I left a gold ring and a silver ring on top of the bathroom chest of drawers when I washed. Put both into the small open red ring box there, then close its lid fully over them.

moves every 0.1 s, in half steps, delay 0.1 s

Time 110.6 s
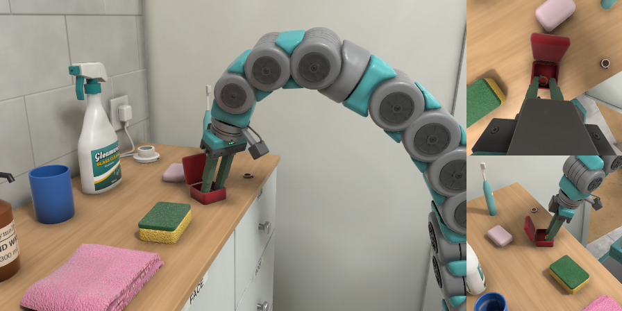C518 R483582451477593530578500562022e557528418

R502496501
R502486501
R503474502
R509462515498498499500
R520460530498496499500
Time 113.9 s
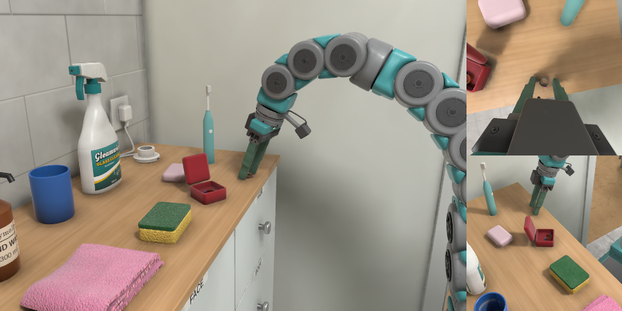C518 R502585484470593520555500584034e577527444

hold
hold
hold
R500494500500504500500
R498482499500508500500
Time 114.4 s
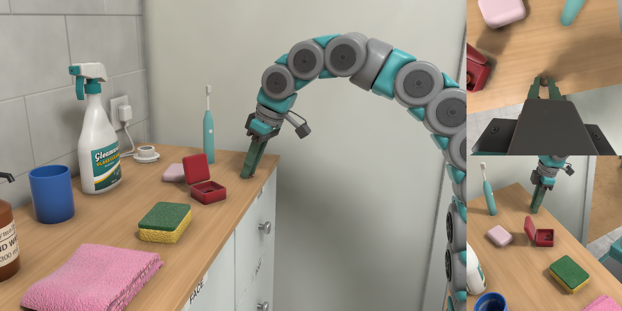C518 R502585484470593520555500584017e577527444

R498466496500514500500
R495448494502524501500
R481450475502526501500
R462470448502520501500
R450486428499516502500
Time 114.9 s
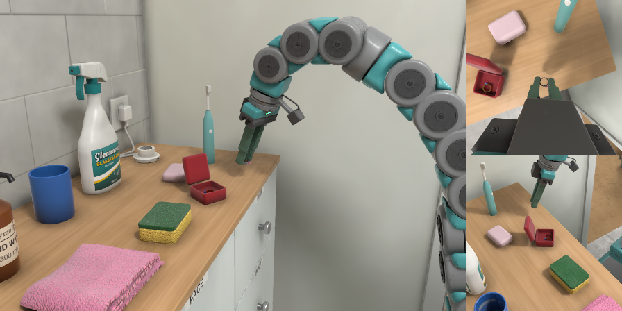C518 R499575480474593525569500573017e571525438

R442496418499514502500
R440502421500514500500
R441504429502518501500
R454506444500516503500
R470506467499512502500
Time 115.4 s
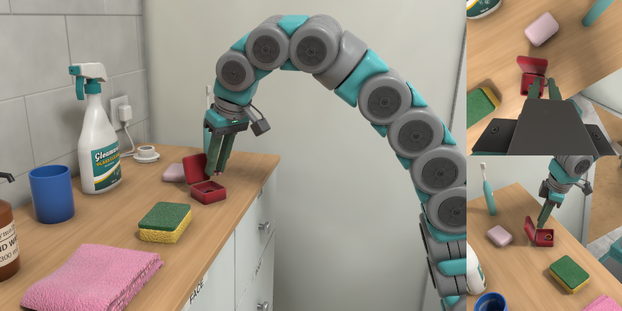C518 R483575459478593530579499561017e556527424

R485502483499508502500
R495500496
hold
hold
hold
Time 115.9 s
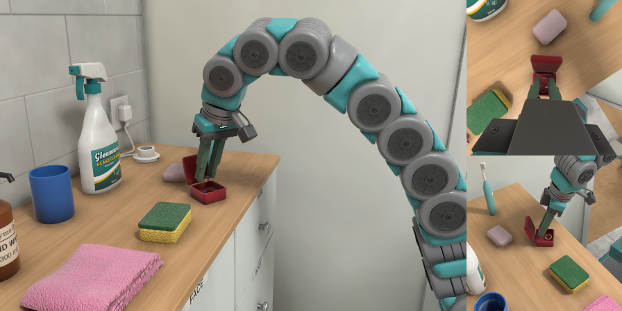C518 R480575455478593531582500557017e550529421

R502506504500496500500
R502514507500492500500
R502514507
R502512504
R502512504500498500500
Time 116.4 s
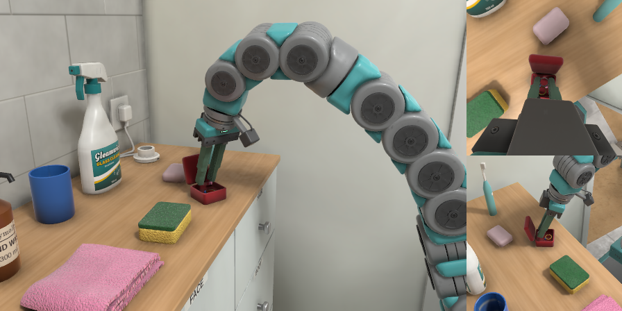C518 R480578456477593530580500560017e552529422

R502508507
R502504507
R501504506
R500506503
R502508501
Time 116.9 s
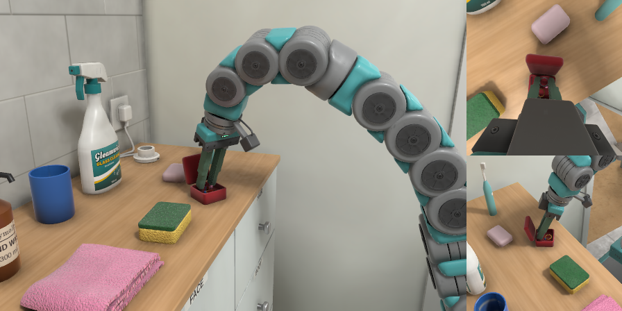C518 R480580458477593530579500561017e553529422

R502508501
hold
hold
R503500502500500500510
R502500501500500500505
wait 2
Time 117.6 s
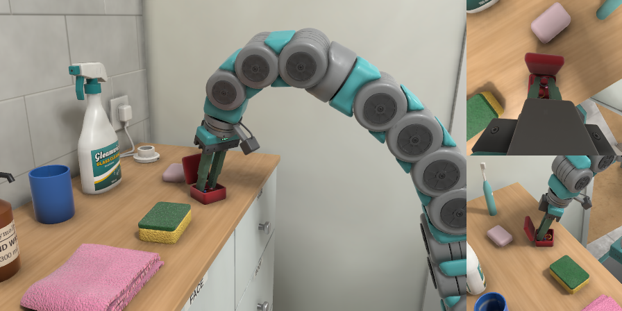C518 R480582458477593530579500561017e553529422

hold
hold
R504496501
R504486501
R503474500
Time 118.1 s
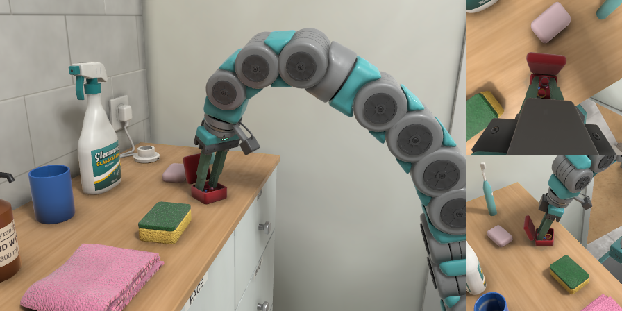C518 R480581457477593530579500561022e553529422

R500458500502500501500
R497446500505500504500
R497454500505500504500
R497468500504500505500
R500484503
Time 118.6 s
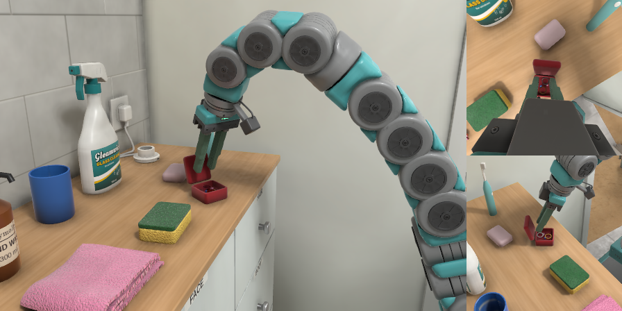C518 R479570457475591532579500561022e551528422

hold
R502498501
hold
R502498501500500500540
R502498501500500500540
R502500501500500500540
R502500501500500500540
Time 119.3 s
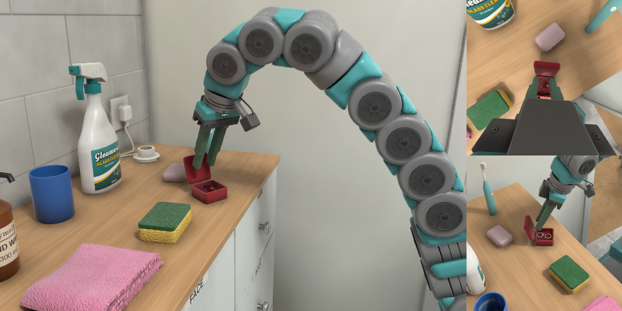C518 R479569457474591533579500561022e551528421

R503498502500500500540
R503498502500500500538
hold
hold
hold
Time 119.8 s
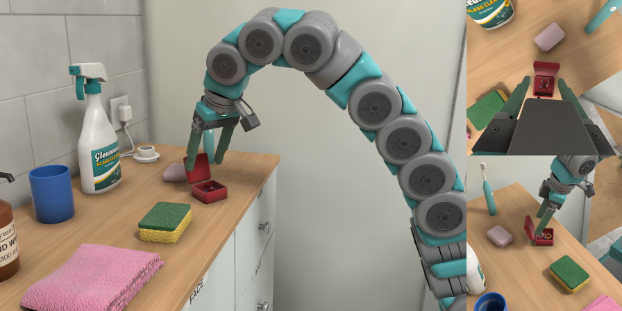C518 R479569457475591533579500561064e551528421

hold
hold
R498498506
R495498514
R487500523
R484500528
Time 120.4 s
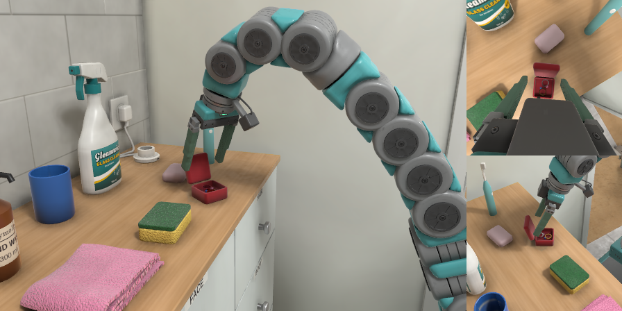C518 R478569459475591533579500561070e550529422

R486500525500498500500
R491496518
hold
hold
R502500501
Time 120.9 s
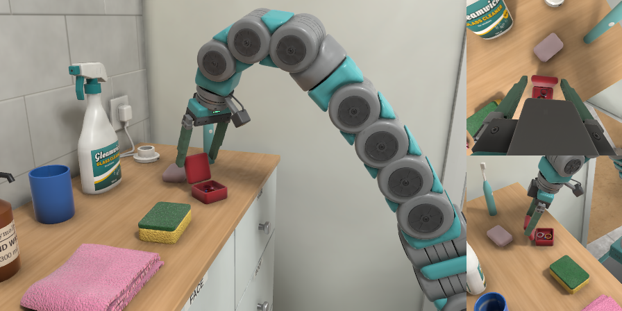C518 R475569464474591533579500561070e545531426

hold
R502498501500500500482
hold
hold
hold
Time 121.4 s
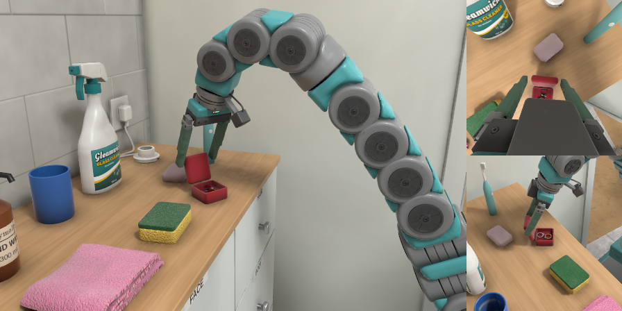C518 R475569464474591533579500561070e545531426

hold
hold
R502500501502500501500
R504498498506500505495
R505496496514500511500
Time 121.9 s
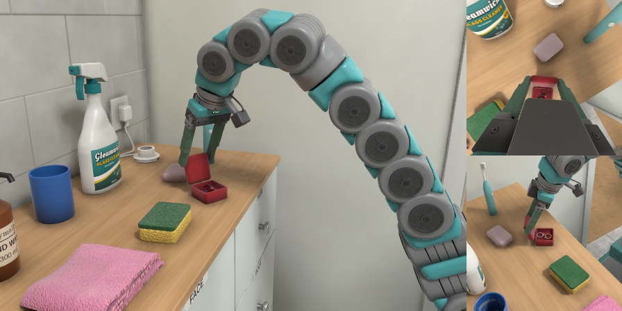C518 R475569464474591533579500561056e545531426

R508496493522500517500
R510496490525500520500
R511496489527500521500
R510498490528500522500
R510498490528500522500
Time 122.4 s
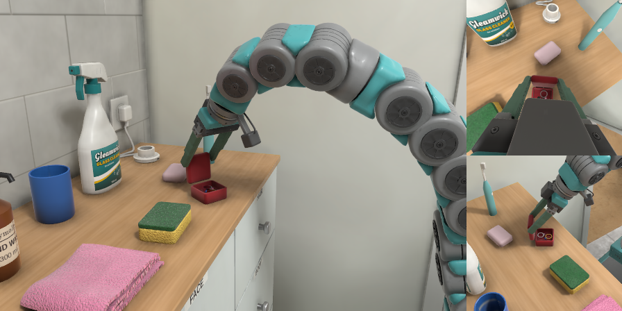C518 R476568461461577550579500561056e561528412

R513500490528500522500
R512500491524498518500
R509500495517498513500
R506500499508500509500
hold
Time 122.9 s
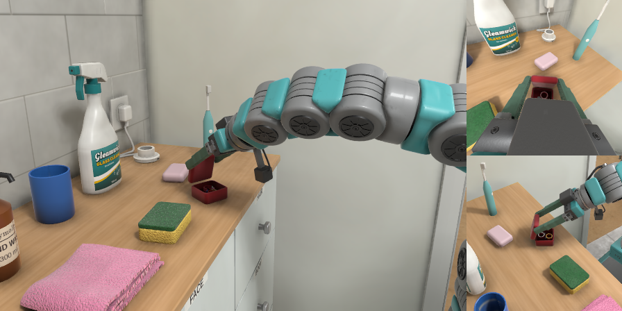C518 R479568459448554566579500562056e573533394

R499500502500500500500
hold
hold
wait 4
R500502503500500500510
R500502503500500500509
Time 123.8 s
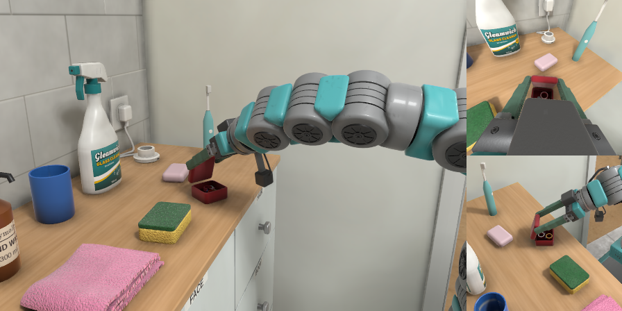C518 R479568459448553567579500561056e573534393

hold
hold
R499492504
R495484509
R491476515
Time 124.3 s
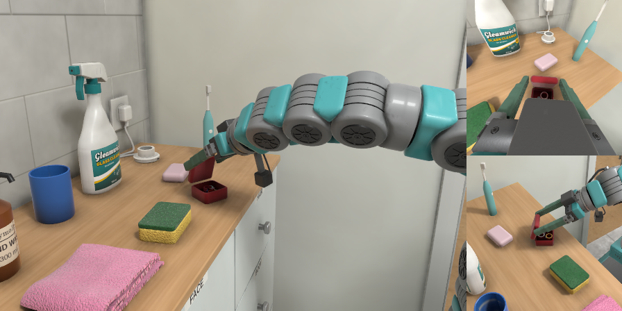C518 R479568459448553567579500561065e573534393

R489468524
R498472529
R520484530499500502500
R533500523
R531510506
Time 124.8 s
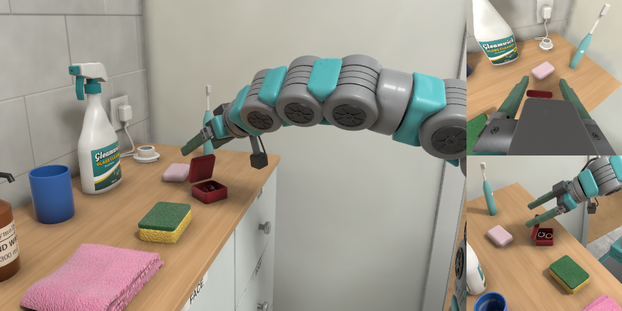C518 R478562465448554567579500561065e572531399

R523516490
R520516480498500499500
R523516477497500498500
R521514476497500498500
R520516475495500496500
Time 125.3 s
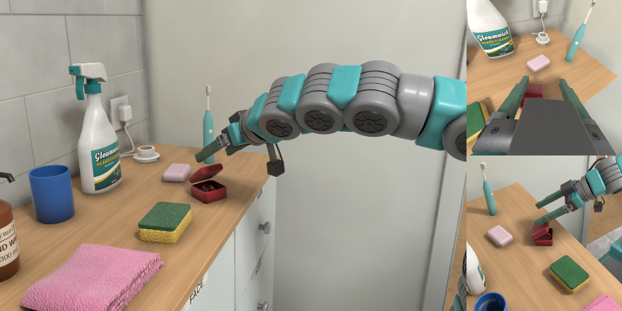C518 R485566462448554566579501561065e578532395

R516522479492500491500
R515526484487500487500
R511526489484500488500
R508520493486500492500
R505514496492500494500
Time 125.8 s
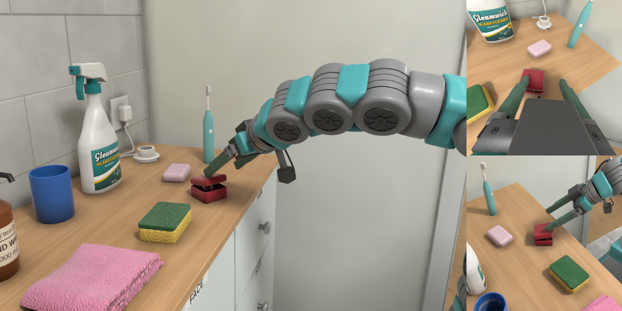C518 R489572457452563561579500562065e580530396

R504508498
R502504501498502499500
R500502503
hold
hold
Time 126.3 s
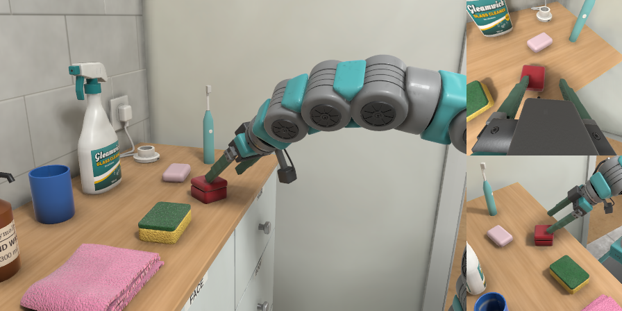C518 R489574456454567559579501561065e580530398

R500492503
R502480501
R508460493
R515448484
R521444476
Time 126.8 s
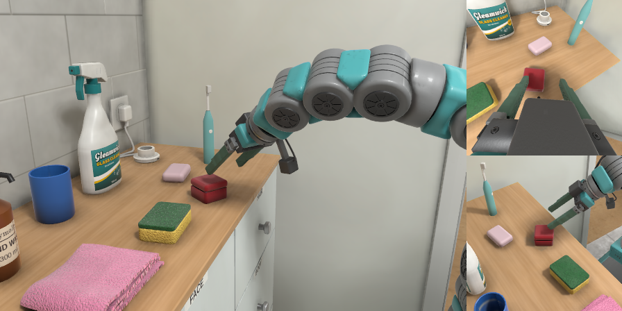C518 R490568455455567559579500561065e580529398

R524448473
R522464479500500500500
R513476487
R506488495
hold
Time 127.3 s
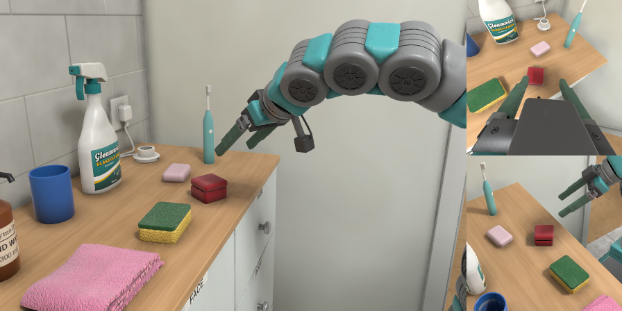C518 R495558449454567559579500561065e585526395

hold
hold
hold
hold
hold
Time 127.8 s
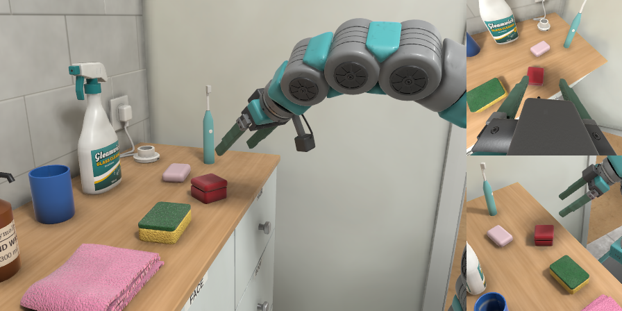C518 R495558449454567559579500561065e585526395

hold
hold
hold
hold
hold
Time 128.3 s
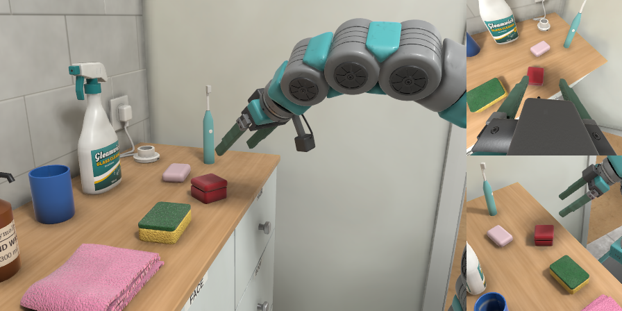C518 R495558449454567559579500561065e585526395

done
